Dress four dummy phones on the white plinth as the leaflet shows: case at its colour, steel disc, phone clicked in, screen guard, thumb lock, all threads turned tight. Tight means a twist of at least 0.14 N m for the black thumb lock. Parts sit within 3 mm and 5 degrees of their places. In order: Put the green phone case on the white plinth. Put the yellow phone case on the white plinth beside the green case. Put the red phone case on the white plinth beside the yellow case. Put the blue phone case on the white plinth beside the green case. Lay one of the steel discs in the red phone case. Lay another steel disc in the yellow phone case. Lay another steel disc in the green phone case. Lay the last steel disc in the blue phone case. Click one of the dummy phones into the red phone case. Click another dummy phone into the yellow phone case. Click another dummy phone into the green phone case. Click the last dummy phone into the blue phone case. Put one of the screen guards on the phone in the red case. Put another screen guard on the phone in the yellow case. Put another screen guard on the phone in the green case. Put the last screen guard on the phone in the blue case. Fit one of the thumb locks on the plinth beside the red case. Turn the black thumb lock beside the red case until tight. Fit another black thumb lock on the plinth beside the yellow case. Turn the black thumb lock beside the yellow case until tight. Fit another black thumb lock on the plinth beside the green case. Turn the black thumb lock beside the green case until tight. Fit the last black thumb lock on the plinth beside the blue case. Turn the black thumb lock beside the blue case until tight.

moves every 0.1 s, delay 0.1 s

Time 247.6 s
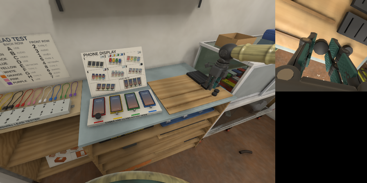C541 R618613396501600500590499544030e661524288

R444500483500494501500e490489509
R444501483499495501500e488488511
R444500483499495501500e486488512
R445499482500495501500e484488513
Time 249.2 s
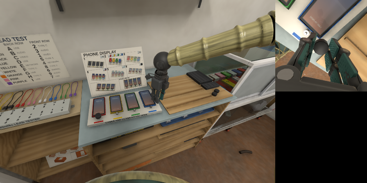C541 R524613367501600500572499569030e617500318

R445500483500495501500e458492519
R444500482499495501500e456493519
R444500482499495501500e454495518
R444500483500495500500e454496516
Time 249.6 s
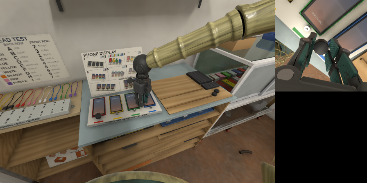C541 R500613359501600500567500574030e598496326

R445501483500495501500e453497515
R448503484500495501500e455499513
R454505486500495501500e459501512
R467507490e469503509
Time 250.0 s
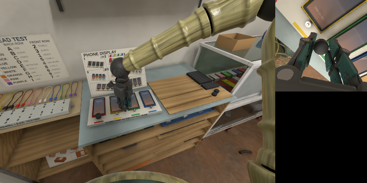C541 R478614352501600500561499579030e578495332

R479507493500498501500e480503506
R490505496e491503504
R497501499
hold
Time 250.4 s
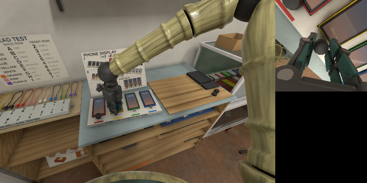C541 R470616349500600500559500581030e572496334

hold
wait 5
R500501500
hold
hold
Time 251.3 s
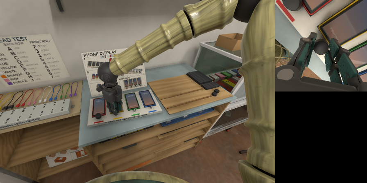C541 R470617349500600500559500581030e572496334

hold
R501502501
R501505502
R500506501499500500500
R499506500
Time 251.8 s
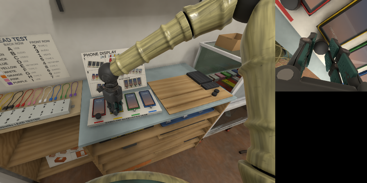C541 R470618350500600500559500581030e572497335

R500505500
R500505500
R500505499
R499504500
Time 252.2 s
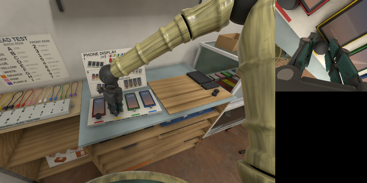C541 R470620350500600499559501581030e571498335

hold
hold
R499501499500521500500e494492494
R499501499500541500500
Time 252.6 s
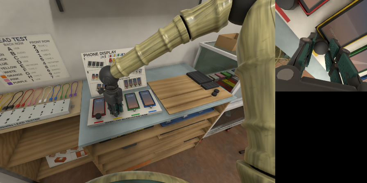C541 R470621350500600499562501579030e570497334

R499501499500549500500e479475482
R499501499500550500500
R499501499500551500500e473475479
R499501499500550500500
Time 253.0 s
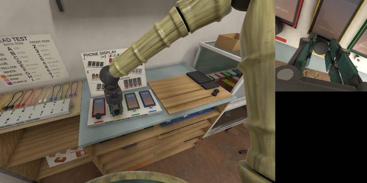C541 R470621350500600499598501517030e560486326

R499501499500550500500e470477476
R498501499500550499500e468478475
R498501499500550499500
R498501499501549499500e464481473
